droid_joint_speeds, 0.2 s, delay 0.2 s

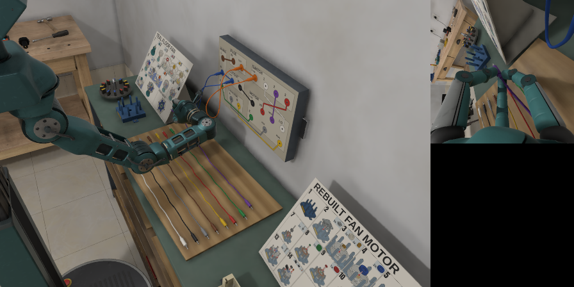R joints -5 38 63 98 -93 93, 556 271 960, -4 84 -54, 19 -52 -83, 5, tips 0 -19 152, 6 3 153, -6 3 153. Torso joints 624. Base. Camera 121 -834 1766, 38 67 -63, 88 -48 2

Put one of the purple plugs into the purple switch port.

[0.10, -0.35, 1.13, -0.18, 0.12, 0.78, 0.97, 0.000, 0.000, 0.000, 0.000, 0.000, 0.000, 0.000, 0.000, 0.000, 0.000, 0.000, 0.000, 0.00]
